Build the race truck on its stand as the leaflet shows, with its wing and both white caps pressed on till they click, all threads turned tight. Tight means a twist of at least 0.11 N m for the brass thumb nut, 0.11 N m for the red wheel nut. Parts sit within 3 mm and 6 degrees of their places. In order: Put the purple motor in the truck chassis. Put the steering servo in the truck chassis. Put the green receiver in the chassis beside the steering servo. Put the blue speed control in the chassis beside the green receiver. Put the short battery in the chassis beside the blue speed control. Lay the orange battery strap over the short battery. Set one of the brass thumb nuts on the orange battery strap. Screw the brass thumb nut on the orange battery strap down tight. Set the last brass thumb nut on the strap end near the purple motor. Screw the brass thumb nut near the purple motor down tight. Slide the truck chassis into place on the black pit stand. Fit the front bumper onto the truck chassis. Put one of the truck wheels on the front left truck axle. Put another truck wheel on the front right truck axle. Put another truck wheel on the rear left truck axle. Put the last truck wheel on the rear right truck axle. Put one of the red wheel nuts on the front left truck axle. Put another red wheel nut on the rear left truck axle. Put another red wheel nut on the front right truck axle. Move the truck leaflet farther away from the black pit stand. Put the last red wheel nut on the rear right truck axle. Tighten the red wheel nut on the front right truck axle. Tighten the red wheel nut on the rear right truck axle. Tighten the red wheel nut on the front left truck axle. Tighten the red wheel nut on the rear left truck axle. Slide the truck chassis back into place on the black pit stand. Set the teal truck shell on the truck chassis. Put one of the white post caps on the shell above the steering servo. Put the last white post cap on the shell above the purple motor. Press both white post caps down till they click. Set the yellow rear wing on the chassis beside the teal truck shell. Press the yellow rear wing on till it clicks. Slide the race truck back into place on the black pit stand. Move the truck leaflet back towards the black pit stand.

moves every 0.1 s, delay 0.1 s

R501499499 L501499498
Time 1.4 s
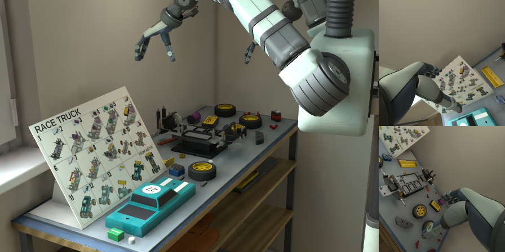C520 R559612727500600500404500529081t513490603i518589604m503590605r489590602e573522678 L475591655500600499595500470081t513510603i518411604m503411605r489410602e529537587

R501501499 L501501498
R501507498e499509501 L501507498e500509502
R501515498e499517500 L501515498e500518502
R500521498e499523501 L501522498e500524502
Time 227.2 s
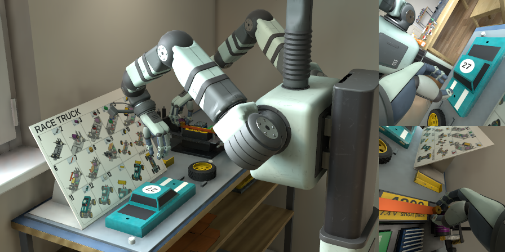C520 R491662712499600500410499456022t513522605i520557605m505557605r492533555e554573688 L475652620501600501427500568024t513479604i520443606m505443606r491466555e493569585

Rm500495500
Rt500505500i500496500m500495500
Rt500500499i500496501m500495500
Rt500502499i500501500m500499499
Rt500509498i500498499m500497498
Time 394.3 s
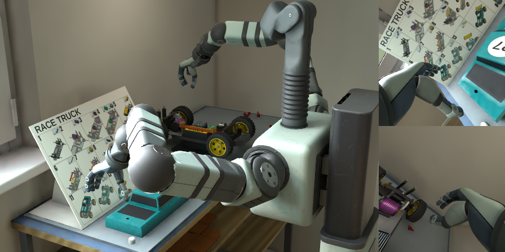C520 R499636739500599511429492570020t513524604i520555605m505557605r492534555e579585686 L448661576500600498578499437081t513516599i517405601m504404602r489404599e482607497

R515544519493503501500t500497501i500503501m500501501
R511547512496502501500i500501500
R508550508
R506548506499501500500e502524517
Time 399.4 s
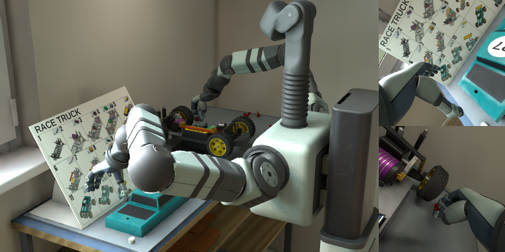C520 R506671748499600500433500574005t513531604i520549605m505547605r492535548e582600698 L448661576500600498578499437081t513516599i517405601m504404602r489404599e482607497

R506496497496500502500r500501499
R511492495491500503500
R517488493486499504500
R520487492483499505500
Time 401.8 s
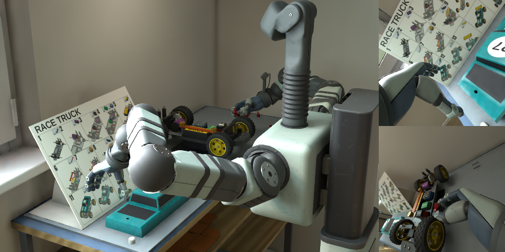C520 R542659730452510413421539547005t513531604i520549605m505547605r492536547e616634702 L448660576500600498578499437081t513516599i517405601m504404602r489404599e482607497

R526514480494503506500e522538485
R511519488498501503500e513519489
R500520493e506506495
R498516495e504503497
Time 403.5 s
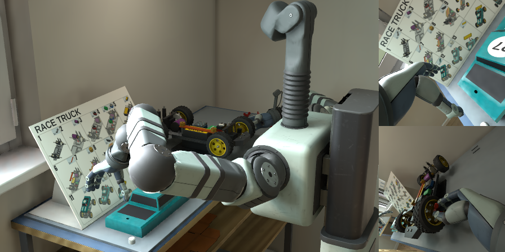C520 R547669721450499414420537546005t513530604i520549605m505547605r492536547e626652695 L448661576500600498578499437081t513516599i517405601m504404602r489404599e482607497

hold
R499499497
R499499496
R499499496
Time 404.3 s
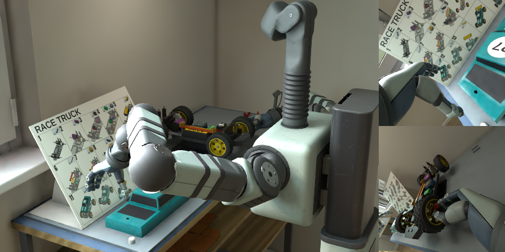C520 R547669721449499414420537547006t513529604i520548605m505547605r492536547e627654694 L448661577500600498578499437081t513516599i517405601m504404602r489404599e482607497

hold
Rt500505499i500497499m500498499
R500499497t500501500i500500501m500500501
Rt500499500i500501500m500501500
hold
Rt500499499i500501499m500501499
Rt500499500i500502500m500502500
Rt500495500i500505500m500505500
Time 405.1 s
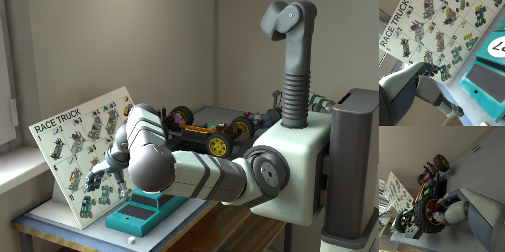C520 R547669720449499414420537547009t513528604i520550605m505548605r492536547e627654693 L448661576500600498578499437081t513516599i517405601m504404602r489404599e482607497

Rt500496500m500505500
Rt500498500i500502500m500503500
Ri500501500m500503500r500499504
Rr500498505
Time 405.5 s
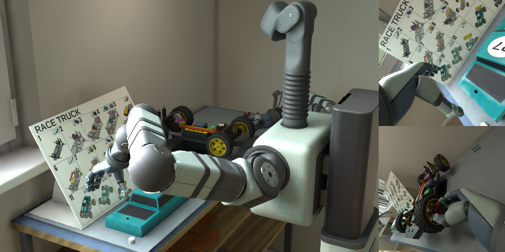C520 R547669720449499414420537547017t512524604i520554605m505553605r492536547e627654693 L448661576500600498578499437081t513516599i517405601m504404602r489404599e482607497

Rt500499500i500501500r500498505
R502499500r500499504
R503499502r500500503
R506499508
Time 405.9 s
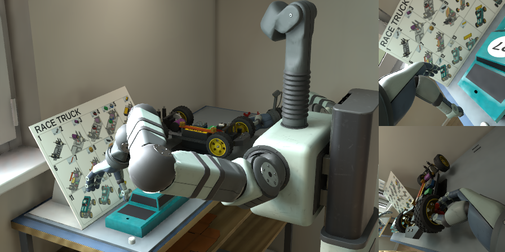C520 R547669720449499414420537547019t512524604i520555605m505555605r492533553e627653694 L448661576500600498578499437081t513516599i517405601m504404602r489404599e482607497

R510499515r500500501
R513499520r500500501
R514500521
R511499516
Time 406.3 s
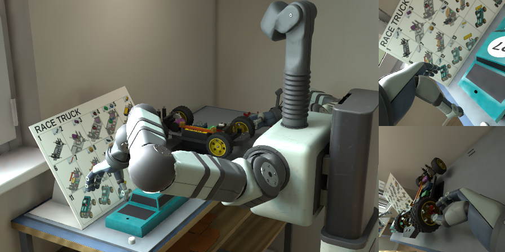C520 R551669727449499414420537547019t512524604i520555605m505555605r492533555e622644698 L448661576500600498578499437081t513516599i517405601m504404602r489404599e482607497

R505499508
R502499501
hold
hold
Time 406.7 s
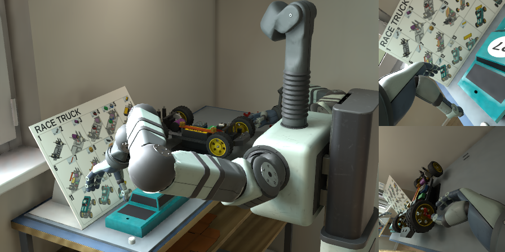C520 R553669731449499414420537547019t512524604i520555605m505555605r492534555e620642700 L448661576500600498578499437081t513516599i517405601m504404602r489404599e482607497

hold
hold
Re495500503
hold
hold
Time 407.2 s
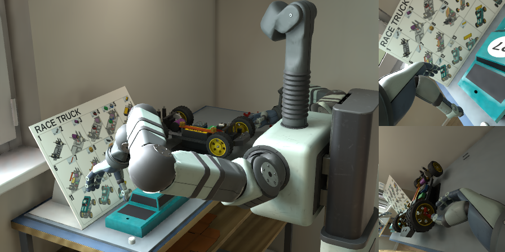C520 R553669731449499414420537547019t512524604i520555605m505555605r492534555e619642700 L448660576500600498578499437081t513516599i517405601m504404602r489404599e482607497

hold
R494489505502498496500t500498500i500503500m501503500
R488479513505496492500
R483470520508495488500e474455509
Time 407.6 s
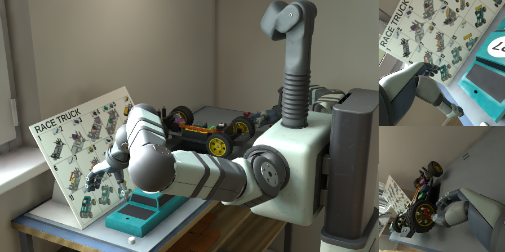C520 R552666732451502413420539546021t512523604i520556605m505556605r492534555e615635702 L448660576500600498578499437081t513516599i517405601m504404602r489404599e482607497

R481467523509495486500e468454507
R485467522510495485500e459457505
R488474518510494484500
R493481515511494485500
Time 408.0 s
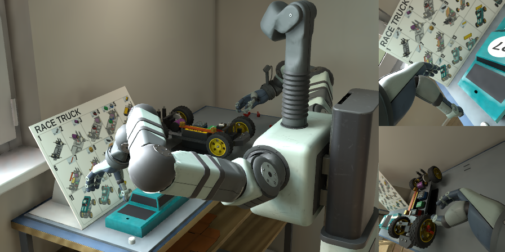C520 R545656741459520411425548546024t512522604i520558605m506558605r492534555e604621704 L448661576500600498578499437081t513516599i517405601m504404602r489404599e482607497

R499487513511495485500
R503491511511496485500
R504493509511496485500
R503493508512496486500
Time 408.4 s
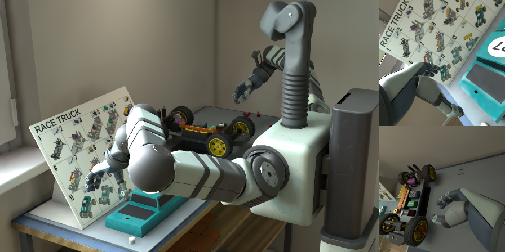C520 R545651748474544414434557549024t512522604i520558605m506558605r492534555e586612704 L448661576500600498578499437081t513516599i517405601m504404602r489404599e482607497

R503494507513497486500
R503495507514497486500
R504495507514498487500
R504495506515499488500
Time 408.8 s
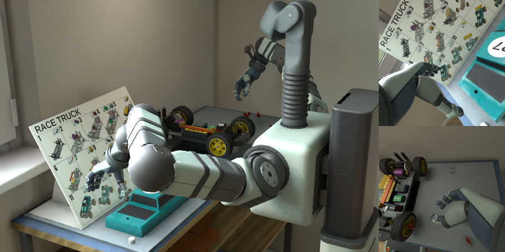C520 R546650751489563423443559557024t512522604i520558605m506558605r492534555e580606701 L448661576500600498578499437081t513516599i517405601m504404602r489404599e482607497

R505496506515500488500
R507497506516500489500
R508499505516501490500
R510501505517503491500
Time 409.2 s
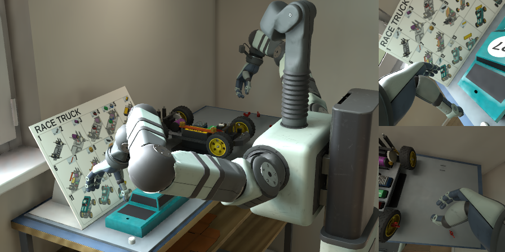C520 R548649755500579439452554570024t512522604i520558605m506558605r492534555e579597697 L448661576500600498578499437081t513516599i517405601m504404602r489404599e482607497

R512502505518504493500
R513502504518505495500
R513503505518506496500
R513503505518507497500
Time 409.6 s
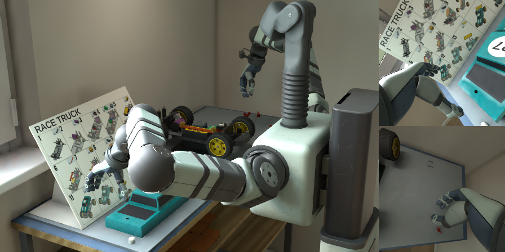C520 R553650758505591458460540582024t512522604i520558605m506558605r492534555e587591693 L448661576500600498578499437081t513516599i517405601m504404602r489404599e482607497

R513505506518507499500
R511506506515505500500e515486485
R513508502510504500500e493474476
R515508497506504500500e484473476
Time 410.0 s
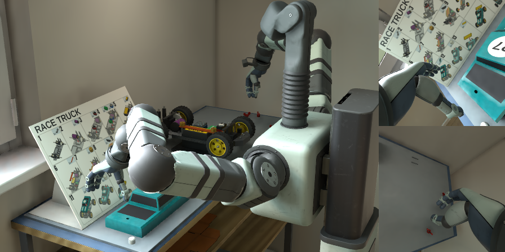C520 R558653762504598482469518593024t512522604i520558605m506558605r492534555e597584685 L448660576500600498578499437081t513516599i517405601m504404602r489404599e482607497

R514509496506504501500e488483483
R514510498506503502500e494490490
R522518497507503501500e498493492
R532528494508504501500e501496495
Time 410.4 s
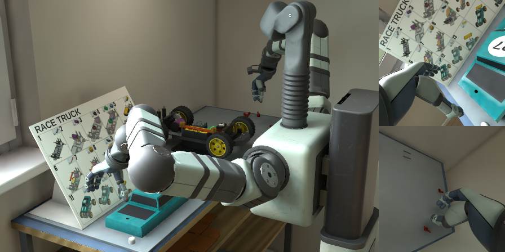C520 R564658761501599490474510596024t512522604i520558605m506558605r492534555e594579680 L448661576500600498578499437081t513516599i517405601m504404602r489404599e482607497

R533531492508504501500e499499498
R528525493506502501500e495501501
R517515496503501500500e494501503
Re496501502
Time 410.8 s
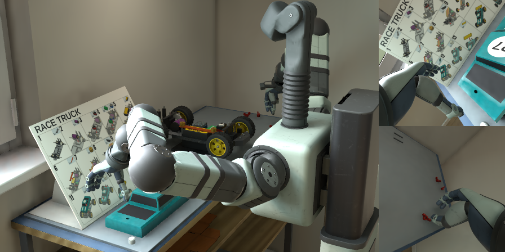C520 R576669759500600499479501598024t512522604i520558605m506558605r492534555e593578679 L448661576500600498578499437081t513516599i517405601m504404602r489404599e482607497

R501500499
R501499499
R501500499
R501509500e495504506
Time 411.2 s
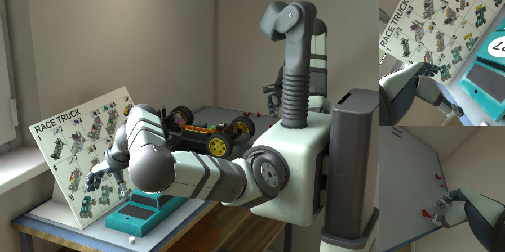C520 R577670759500600500479500598024t512522604i520558605m506558605r492534555e593578680 L448661576500600498578499437081t513516599i517405601m504404602r489404599e482607497

R501520500501499501500e490509512
R501524501e487511514
R501522500e485511513
R501518500e484510511
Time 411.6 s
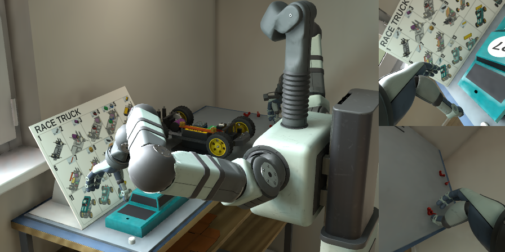C520 R577678759499600500478500598024t512522604i520558605m506558605r492534555e589581683 L448661576500600498578499437081t513516599i517405601m504404602r489404599e482607497

R501516499500499500500e484510510
R501510499e489507507
hold
hold
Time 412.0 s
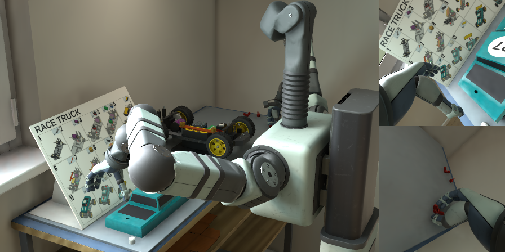C520 R577683759499600500477500597024t512522604i520558605m506558605r492534555e583585687 L448661576500600498578499437081t513516599i517405601m504404602r489404599e482607497

hold
Rt500504500i500497500m500497500
Ri500496500m500496500
Rt500504500i500496500
Rt500503500i500496500m500496500
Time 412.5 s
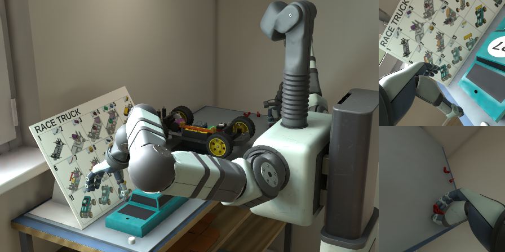C520 R577683759499600500477500597017t512525604i520554605m506554605r492534555e584585687 L448661576500600498578499437081t513516599i517405601m504404602r489404599e482607497

Rt500503500i500496500m500496500
Rt500503500i500496500m500496500
Rt500503500i500496500m500496500
Rt500504500i500496500m500496500
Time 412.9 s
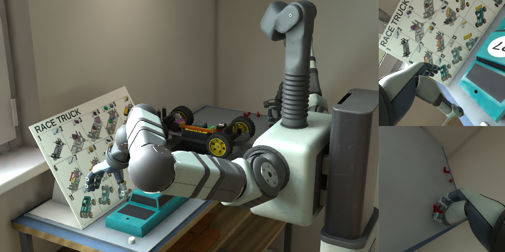C520 R577683759499600500477500597009t512528604i520550605m506550605r492534555e584585687 L448661576500600498578499437081t513516599i517405601m504404602r489404599e482607497

Rt500500501m500496500
Rt500499500i500501500m500498500
Rt501505498i499498499
Rt501510497i499496499m499498499r500500498
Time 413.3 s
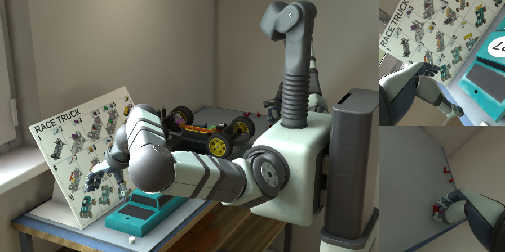C520 R577683759499600500477500597008t513528605i520549605m506548605r492534555e584585687 L448661576500600498578499437081t513516599i517405601m504404602r489404599e482607497

hold
Ri499495498m499497498r500500497
R500497499t501507498i499494498
R500494500r500500498e493498498
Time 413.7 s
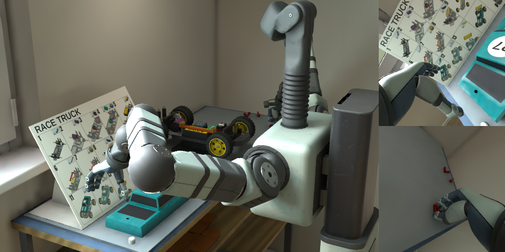C520 R577683759499600500477500597005t512530604i520549605m505547604r492534552e583585687 L448661576500600498578499437081t513516599i517405601m504404602r489404599e482607497

R501486500r500500498e488495494
R501478499e489492490
R500473499t501508498r500500498
R500473499r500500498e494489488
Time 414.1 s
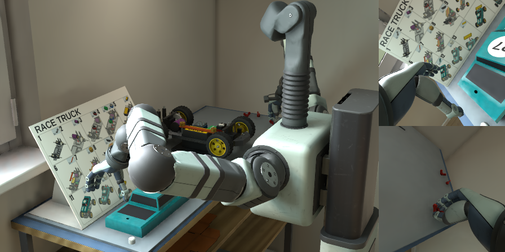C520 R577676759500600500477500597005t512530604i520549606m505547604r492534550e580582683 L448661576500600498578499437081t513516599i517405601m504404602r489404599e482607497

R501481499i499494498r500501498e494493492
hold
Rt501509497r500501499
Ri498493498r500501499
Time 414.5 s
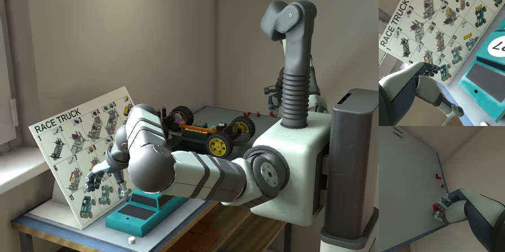C520 R577671759499600500477500597005t512530604i520549606m505547604r492535548e579580681 L448661576500600498578499437081t513516599i517405601m504404602r489404599e482607497

hold
Rr500501499
R499495498501500500500t502509497i499493497
R497485494501498500500m500497499e492494490
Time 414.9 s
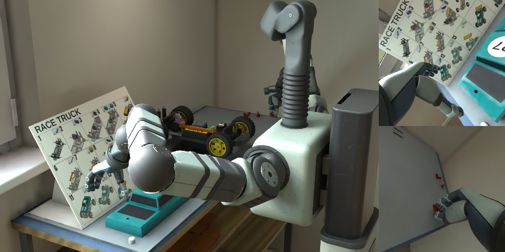C520 R577671759499600500477500597005t512530604i520548606m505547604r492536547e578579681 L448661576500600498578499437081t513516599i517405601m504404602r489404599e482607497

R494472489502496500500t502510497i499493497e486489482
R491461483502494499500e484485474
R489455481502493499500e483484470
R488452480502492499500e480487469
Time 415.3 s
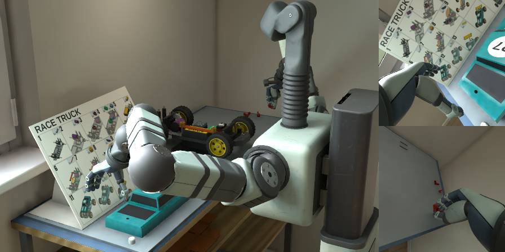C520 R573656754500600503470497595005t512530604i520548605m505547605r492536547e572574670 L448661576500600498578499437081t513516599i517405601m504404602r489404599e482607497

R487454479501492499500e480490471
R483458477501491500500e482492472
R478461475500489500500e488491471
R474468472499488500500e498490470
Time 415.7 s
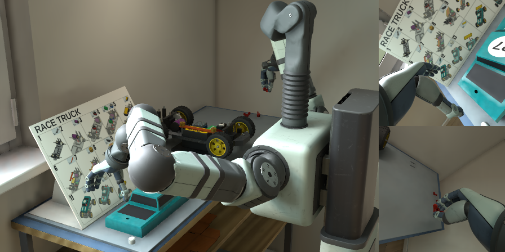C520 R566639744501600505457496590005t512530604i520548605m505547605r492536547e565569658 L448661576500600498578499437081t513516599i517405601m504404602r489404599e482607497

R470474470499487500500e501491470
R466483468498487501500
R464489468498486501500
R462493468498485500500
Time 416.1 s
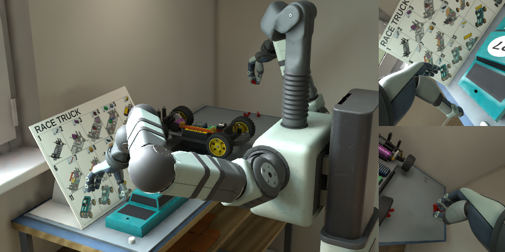C520 R552631731500600503441498580005t512530604i520548605m505547605r492536547e565567646 L448661576500600498578499437081t513516599i517405601m504404602r489404599e482607497

R463496467498484500500
R464498466498483500500
R465500465498482501500
R467503465499481501500
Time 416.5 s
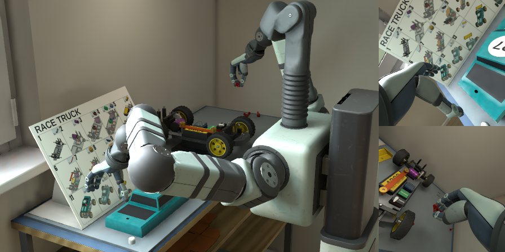C520 R538630718500600501425500566005t512530604i520548605m505547605r492536547e563566640 L448661576500600498578499437081t513516599i517405601m504404602r489404599e482607497

R467505466500482500500i498492497
R467506465500483500500e489504486
R466507464500485500500e487505485
R466509464499487501500e491504484
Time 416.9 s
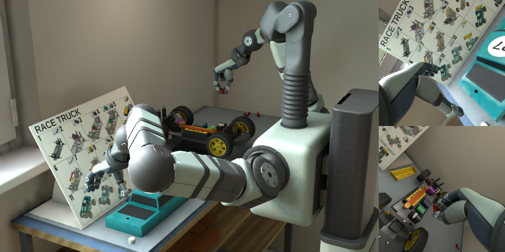C520 R522632702500600500410500543005t512530604i520548605m505547605r492536547e559568631 L448661576500600498578499437081t513516599i517405601m504404602r489404599e482607497

R468509466499490501500e500501485
R474508472500493500500e508498488
R482506480500495500500e509497493
R492503490e505498498
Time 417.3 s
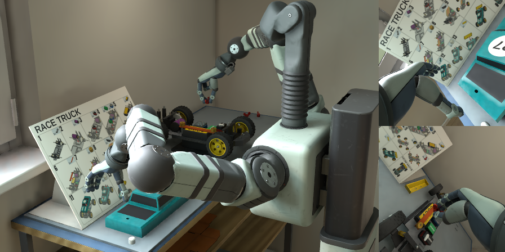C520 R511636689500600500405500533005t512530604i520548605m505547605r492536547e561567626 L448661576500600498578499437081t513516599i517405601m504404602r489404599e482607497

hold
hold
hold
hold
hold
